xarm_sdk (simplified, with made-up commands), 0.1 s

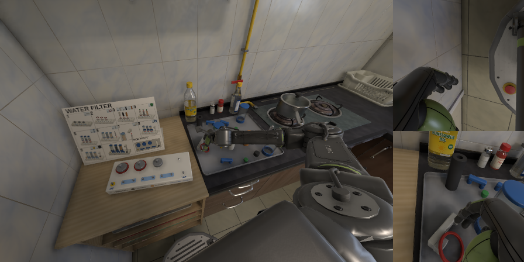R 493 -273 882, 20 28 -94, 81 -59 -1, 65, tips 15 7 125, 24 87 125, 6 87 125, -9 40 66, -21 39 60. L 28 256 487, -76 -24 -61, -39 -59 71, 96, tips 15 12 123, 21 -106 124, 4 -106 125, -13 -107 122, -28 -104 102. Base. Head -25 45. Camera 95 -36 1443, 64 -30 -71, -42 -91 0
right.set_servo_cartesian([493.1, -273.0, 882.3, -179.5, -20.2, 53.8])
right.set_gripper_position(576)
right.move_thumb(14.7, 6.8, 124.6)
right.move_index(23.6, 86.8, 125.2)
right.move_middle(6.2, 86.8, 125.1)
right.move_ring(-9.5, 40.1, 66.0)
right.move_little(-21.1, 39.2, 59.6)
left.set_servo_cartesian([27.8, 256.4, 487.3, 130.5, 20.7, -55.8])
left.set_gripper_position(850)
left.move_thumb(15.0, 12.1, 123.1)
left.move_index(21.1, -105.7, 124.2)
left.move_middle(4.0, -106.2, 125.3)
left.move_ring(-12.5, -106.9, 121.5)
left.move_little(-28.1, -104.4, 102.2)
base.move(0.0, 0.0, 0.0)
head.move(-25.0, 45.0)

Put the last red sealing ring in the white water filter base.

right.set_servo_cartesian([493.7, -272.2, 868.0, -179.6, -20.2, 53.8])
right.set_gripper_position(580)
right.move_thumb(14.8, 6.6, 124.5)
right.move_index(23.6, 87.1, 125.2)
right.move_middle(6.1, 87.3, 125.0)
right.move_little(-20.9, 39.2, 59.7)
left.set_servo_cartesian([27.8, 256.5, 487.3, 130.4, 20.7, -55.8])
base.move(0.1, -0.1, 0.0)
head.move(-24.9, 45.0)
